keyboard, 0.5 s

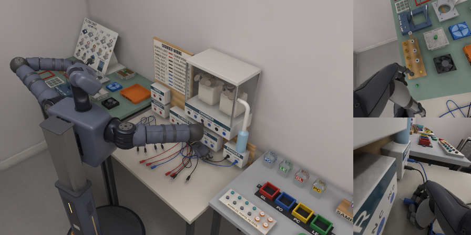R 206 1333 1350, 37 89 25, 56 0 -83, 1, tips 16 35 106, 19 57 108, 7 45 63, -10 42 56, -22 42 51. L -541 1076 1657, 51 85 -10, 75 -50 -44, 72, tips 15 12 123, 16 -106 124, 6 -44 74, -10 -40 66, -21 -39 60. Base. Camera 2133, 1 61 79, 100 -1 0

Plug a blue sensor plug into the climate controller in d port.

R> a8 r31 w12 k2 q10 j2 x1 L> x1
